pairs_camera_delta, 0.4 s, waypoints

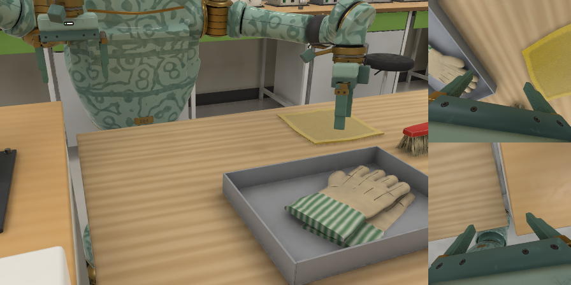R -293 -146 840, -1 91 42, -94 14 -32, 110. L 283 -55 870, 1 96 29, 41 -27 87, 110. Camera 412, 1 -91 -42

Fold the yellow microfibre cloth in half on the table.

R: position x=+0 y=+0 z=+0 | L: position x=-9 y=-12 z=+44 rotation rx=+4.7 ry=+25.6 rz=+10.2
